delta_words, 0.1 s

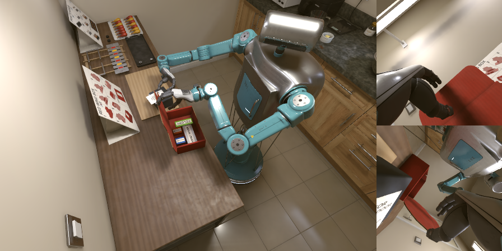R -148 830 819, -39 11 -92, 91 -14 -40, 50, tips 15 14 124, 21 79 126, 4 79 125. L -117 719 608, -76 61 -22, 59 79 17, 62, tips 15 -8 124, 21 -85 125, 4 -85 125. Base. Camera 1897, -1 83 56, 100 1 0

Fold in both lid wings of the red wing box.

R right 0 tipaway 0 open 1t500500500i500499500m500500500 L left 27 down 15 near 4 tipaway 0 open 1t500500500i500500500m500500500 B500500500
